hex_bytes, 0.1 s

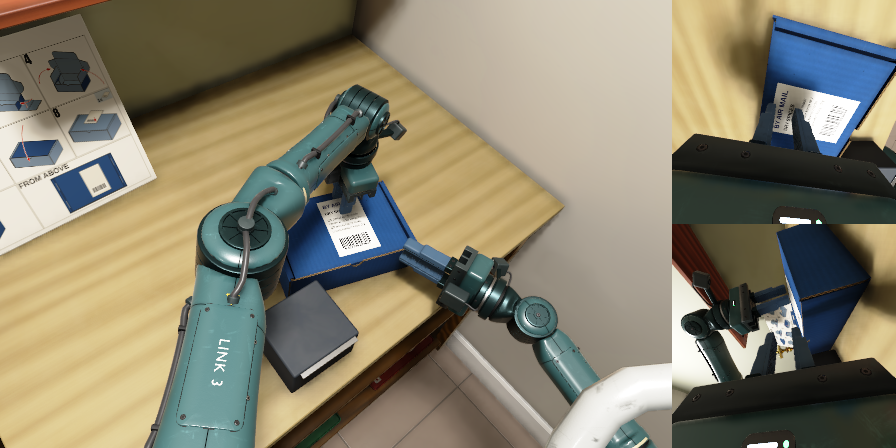R 204 655 432, -84 5 55, 2 100 -6, 22. L 96 667 539, 0 100 5, 37 4 -93, 24. Base. Camera 758, 10 80 59, 99 -13 0

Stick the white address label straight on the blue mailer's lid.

8907D57487FA7F77F2A0380087B82B8057E6803BF9800800800
